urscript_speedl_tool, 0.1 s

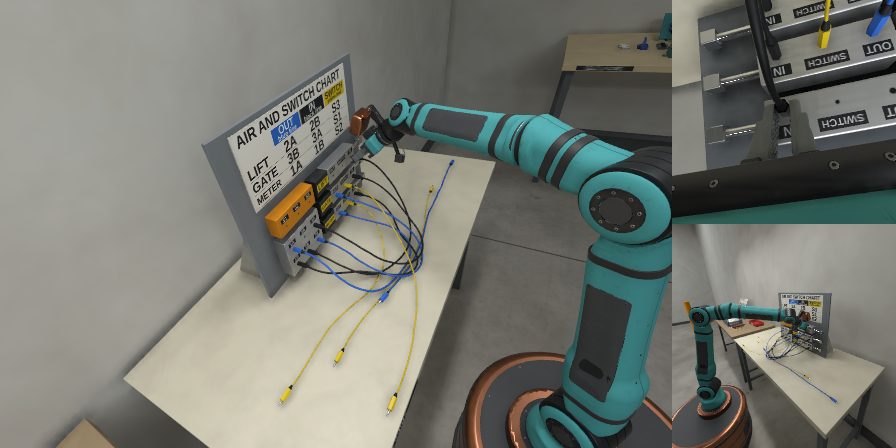R 2 532 949, -66 66 37, -49 0 -87, 13. Camera 756, -9 65 75, 99 13 0

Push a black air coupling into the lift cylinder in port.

speedl(in_tool([-0.019, -0.001, 0.020, 0.00, 0.00, 0.00]), a=5)
rq_move(255)
